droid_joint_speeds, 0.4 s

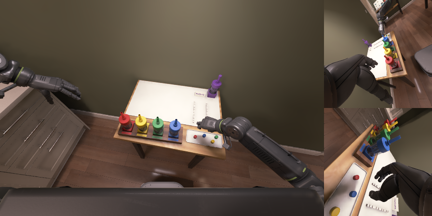R joints -3 53 -24 118 48 -48 -35, 412 -227 953, 27 -16 -95, 44 90 -3, 33, tips 13 17 104, 20 62 106, 5 62 105, -8 33 56, -18 33 50. L joints -49 98 42 95 130 -68 -74, 437 390 1168, 0 1 -100, -26 97 0, 81, tips 13 10 103, 18 -89 104, 3 -90 105, -11 -90 102, -24 -88 86. Torso joints 899. Base. Head 0 55. Camera 124 0 1558, 57 0 -82, 0 -100 0

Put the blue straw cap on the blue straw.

[0.49, -0.29, -0.30, -0.92, 0.77, -0.60, -1.14, 0.59, 0.000, 0.000, 0.000, 0.000, 0.000, 0.000, 0.000, 0.000, 0.000, 0.000, 0.000, 0.000, 0.000, 0.000, 0.000, 0.01, -0.01, 0.00, 0.02, -0.01, -0.01, 0.01, 0.00, 0.000, 0.000, 0.000, 0.000, 0.000, 0.000, 0.000, 0.000, 0.000, 0.000, 0.000, 0.000, 0.000, 0.000, 0.000, 0.000, 0.000, 0.000, 0.000, 0.00, 0.00]
